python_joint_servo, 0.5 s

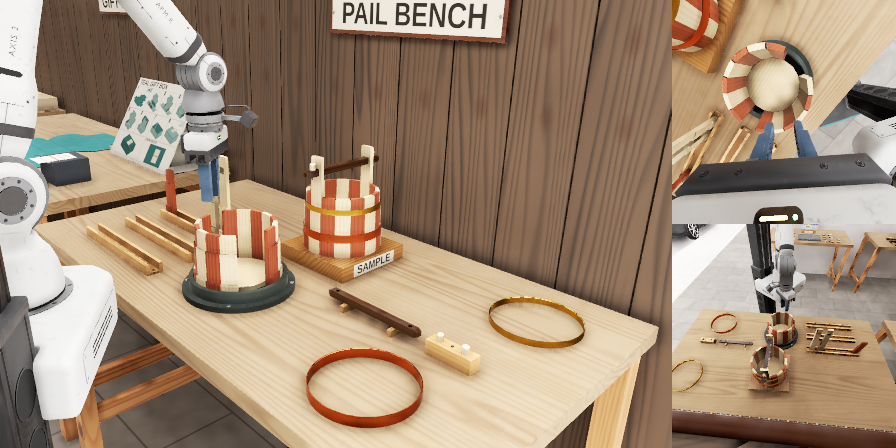R joints 47 10 129 -1 41 -120, 314 -279 209, -1 -1 -100, -96 28 0, 28. Torso joints 506. Base. Camera -790 -354 547, 93 -14 -35, -15 -99 1
arm.servo_j([0.824, 0.170, 2.249, -0.019, 0.721, -2.099])
arm.gripper.move(0.028)
torso.move(0.506)
base.move(0.000, 0.000, 0.000)

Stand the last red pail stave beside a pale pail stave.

arm.servo_j([0.495, 0.320, 2.066, -0.001, 0.754, -1.563])
